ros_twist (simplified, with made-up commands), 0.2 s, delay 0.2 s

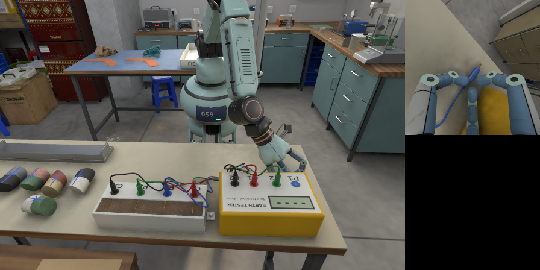R 533 253 18, 18 59 -79, 94 12 30, 17, tips 0 -16 133, 14 8 132, -14 8 132. Base. Camera 1052 30 516, -83 -6 -56, -6 100 -3

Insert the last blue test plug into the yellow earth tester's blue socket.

twist: {linear: {x: 0.001, y: 0.004, z: -0.007}, angular: {x: 0.00, y: 0.00, z: 0.00}}
gripper: {position: 0.017}
thumb: {thumb_x: 0.000, thumb_y: 0.000, thumb_z: 0.000}
index: {index_x: 0.000, index_y: 0.000, index_z: 0.000}
middle: {middle_x: -0.005, middle_y: 0.004, middle_z: 0.001}
cmd_vel: {linear: {x: 0.000, y: 0.000}, angular: {z: 0.00}}
